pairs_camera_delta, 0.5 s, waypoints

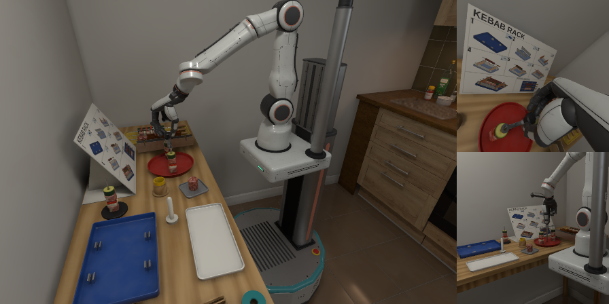R -269 -84 1093, 1 87 49, -92 -18 34, 28, tips 23 43 175, 33 93 177, 9 91 176, -14 57 92, -30 56 83. Base. Camera 1481, 0 -87 -48

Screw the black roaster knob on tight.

position x=-1 y=-1 z=+0 rotation rx=-0.2 ry=-0.8 rz=+0.6 grip=+11 thumb thumb_x=-1 thumb_y=-7 thumb_z=+2 index index_x=+0 index_y=+3 index_z=+1 middle middle_x=+0 middle_y=+5 middle_z=+2 ring ring_x=+0 ring_y=+0 ring_z=+2 little little_x=+0 little_y=+0 little_z=+2 | base forward=+0 left=+0 turn_left=+0.0
